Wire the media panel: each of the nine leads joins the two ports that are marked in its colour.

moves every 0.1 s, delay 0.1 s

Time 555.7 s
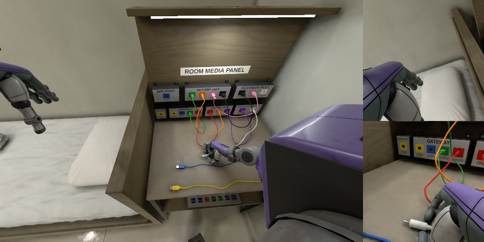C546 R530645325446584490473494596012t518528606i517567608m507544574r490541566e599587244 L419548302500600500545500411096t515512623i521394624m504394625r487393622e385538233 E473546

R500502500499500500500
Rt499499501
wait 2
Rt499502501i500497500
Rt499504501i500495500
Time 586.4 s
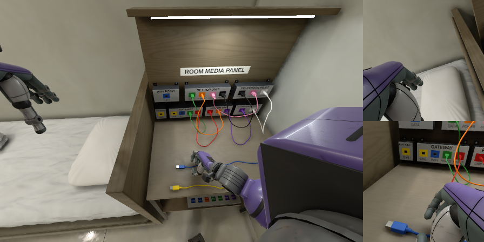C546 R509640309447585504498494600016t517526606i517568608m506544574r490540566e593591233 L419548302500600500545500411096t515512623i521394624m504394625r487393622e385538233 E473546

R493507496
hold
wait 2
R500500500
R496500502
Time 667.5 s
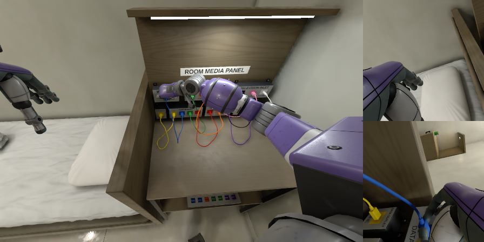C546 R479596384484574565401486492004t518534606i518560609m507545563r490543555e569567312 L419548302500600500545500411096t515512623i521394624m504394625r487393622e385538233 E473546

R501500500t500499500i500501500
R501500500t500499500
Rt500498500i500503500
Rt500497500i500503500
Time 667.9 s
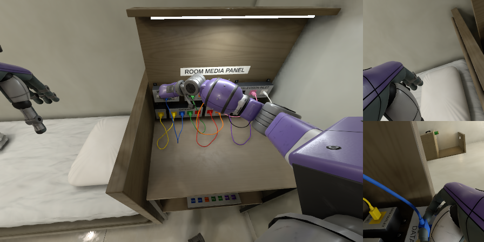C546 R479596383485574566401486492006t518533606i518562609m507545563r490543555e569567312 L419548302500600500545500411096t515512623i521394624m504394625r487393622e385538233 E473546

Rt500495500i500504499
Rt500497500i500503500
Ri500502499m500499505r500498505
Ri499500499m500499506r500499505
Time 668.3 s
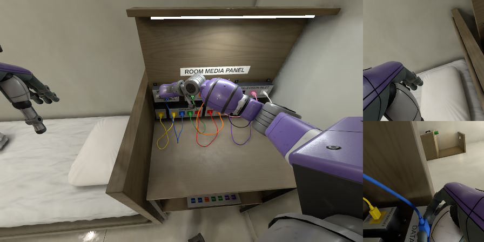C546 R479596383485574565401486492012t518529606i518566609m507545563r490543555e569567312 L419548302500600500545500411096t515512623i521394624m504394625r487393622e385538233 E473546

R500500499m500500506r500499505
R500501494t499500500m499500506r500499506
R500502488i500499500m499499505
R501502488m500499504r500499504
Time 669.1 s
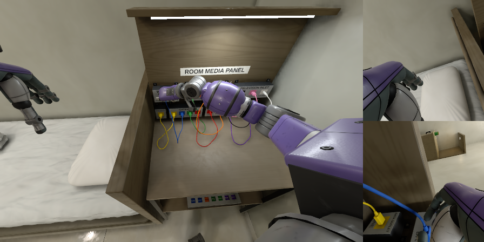C546 R479596379485574566401486492011t517529606i517565608m506543574r490540566e572567310 L419548302500600500545500411096t515512623i521394624m504394625r487393622e385538233 E473546

Rt500505500i501495500
hold
Ri500495500
Ri500495500
Rt500501500
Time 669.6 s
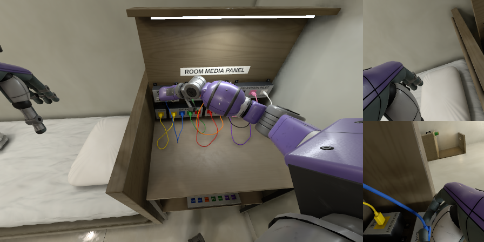C546 R479596379485574565401486492004t517533606i518560608m506543574r490540566e572568310 L419548302500600500545500411096t515512623i521394624m504394625r487393622e385538233 E473546

Rt500501500
Rt500503500
Rt500500499i500497499
Rt501505497i502492496m500500498r500500498
Rt500500501i500499499m500500501r500500501
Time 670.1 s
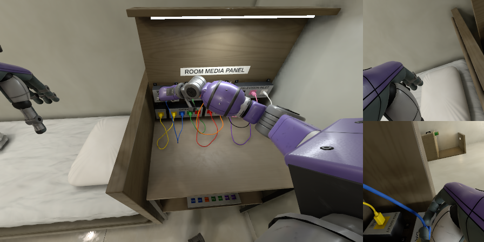C546 R479596379485574565401486492000t517536606i518557608m506543574r490540566e572568310 L419548302500600500545500411096t515512623i521394624m504394625r487393622e385538233 E473546

Rt501504499i501496498m500500499r500500499
Rt500500502i499503501m500500501r500500501
Rm500500501
Rt499500501
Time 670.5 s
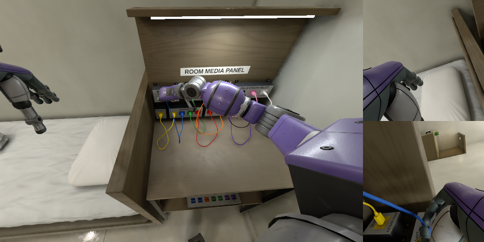C546 R479596379485574565401486492000t518537606i519556608m506543573r490540565e572568310 L419548302500600500545500411096t515512623i521394624m504394625r487393622e385538233 E473546

R500500501
R499500503
R499500505
R498500505
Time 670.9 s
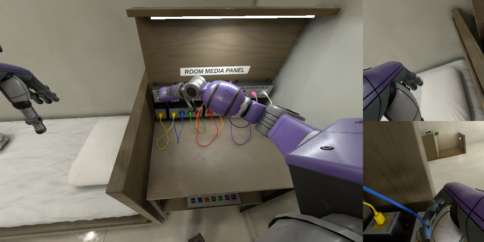C546 R479596379485574565401486492000t517537607i518557608m506543575r490540566e571567310 L419548302500600500545500411096t515512623i521394624m504394625r487393622e385538233 E473546

R498500505
R498499506
R499499507
hold
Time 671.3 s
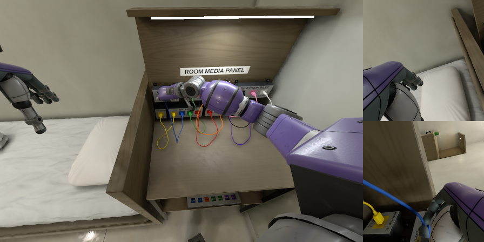C546 R478596381484574565401486492000t519537606i519557608m506543575r490540566e570567311 L419548302500600500545500411096t515512623i521394624m504394625r487393622e385538233 E473546

hold
hold
R501499506t497500501
R502499507
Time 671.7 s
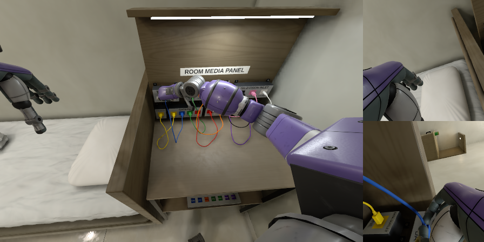C546 R478596381484574565401486492000t519537606i519557608m506543575r490540566e570567311 L419548302500600500545500411096t515512623i521394624m504394625r487393622e385538233 E473546

R502499508
R502499508t496499502
R502498509
R501498510
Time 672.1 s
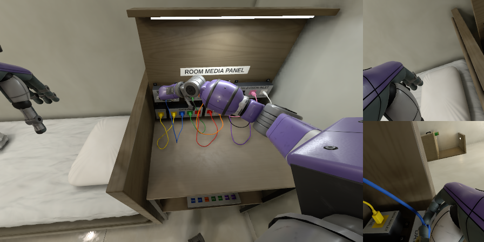C546 R479596381484574565401486492000t519537606i519557607m506543575r490540566e570567312 L419548302500600500545500411096t515512623i521394624m504394625r487393622e385538233 E473546

R501498511i499500501
R501498510501501500500t495499501
hold
hold
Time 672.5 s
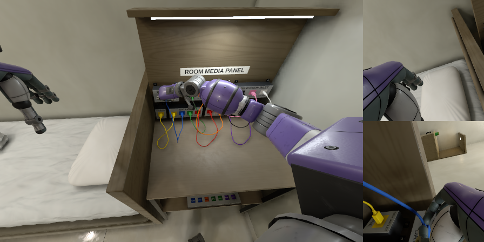C546 R479596381485574565401487492000t519537606i519556607m506543575r490540566e570567312 L419548302500600500545500411096t515512623i521394624m504394625r487393622e385538233 E473546

Rt494500502
Rt494496502i499505502
R501499506t493492502i498509502
R500500502t493490502i498510502
R500500501t493490502i498510502
R501500501t494491502i499502500
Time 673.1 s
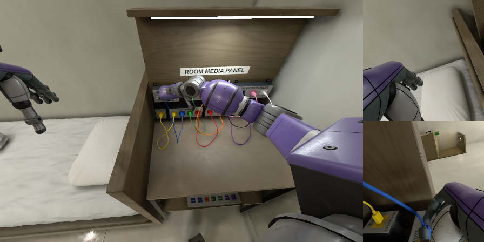C546 R478596381485574565401486492004t517534606i518563609m506543575r490540566e570567311 L419548302500600500545500411096t515512623i521394624m504394625r487393622e385538233 E473546

Rt495492502i500498499
R501499502t498495502
R500497500t504502499i501497499
R501493500t505505498
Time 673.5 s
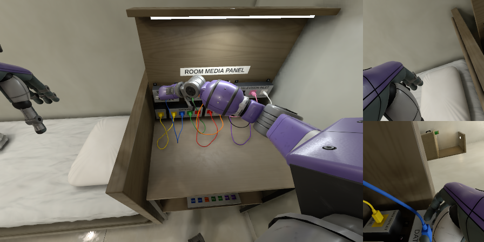C546 R479596380485574566401486493014t512525608i517565608m506543574r490540566e570567311 L419548302500600500545500411096t515512623i521394624m504394625r487393622e385538232 E473546

R504491504
R506492507t502503499
R506495507
R504499505
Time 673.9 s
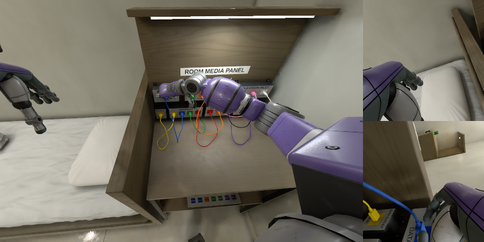C546 R480593382485574566401486493008t517530606i518563608m506543574r490540566e571566311 L419548302500600500545500411096t515512623i521394624m504394625r487393622e385538233 E473546

R501500503
R500500501
hold
hold
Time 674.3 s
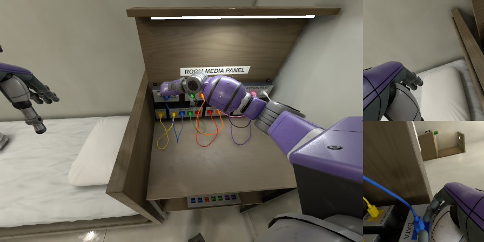C546 R481593383485574566401486493008t517531606i518563608m506543574r490540566e571565312 L419548302500600500545500411096t515512623i521394624m504394625r487393622e385538233 E473546

R502492494t500493500i499506499
R504484486501501500500
R506484471505505500500i499505500
R508494458509510501500
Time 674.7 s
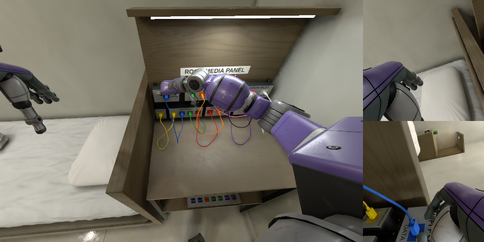C546 R482589380486573567401487494016t517525606i517568607m506543574r490540566e573564311 L419548302500600500545500411096t515512623i521394624m504394625r487393622e385538233 E473546

R512507450512513502500
R516517451513514503500
R520525457513515504500
R524528463514515504500
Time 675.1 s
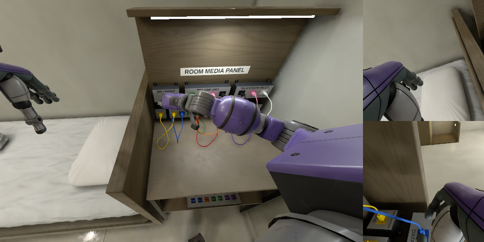C546 R488592361497561579402483509017t518524606i517569608m506543574r490540566e582573300 L419548302500600500545500411096t515512623i521394624m504394625r487393622e385538233 E473546

R527530468514515505500
R529531471514515506500
R532534473513515507500
R535536473512514508500e504526425
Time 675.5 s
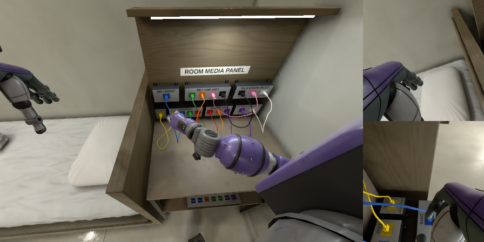C546 R499603348510545589407472525017t517524606i517569608m506543574r490540566e587588278 L419548302500600500545500411096t515512623i521394624m504394625r487393622e385538233 E473546

R537537473509513509500e503516428
R539538473505511511500
R540536474500508512500
R541534475495506512500
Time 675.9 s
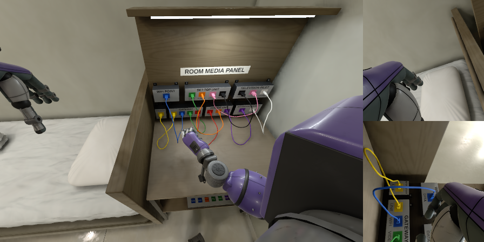C546 R515617337518539590418456536017t517524606i517569608m506543574r490540566e589595249 L419548302500600500545500411096t515512623i521394624m504394625r487393622e385538233 E473546

R541528478490503512500
R542524479487501512500
R542520479484500512500e534463493
R541515480483499511500
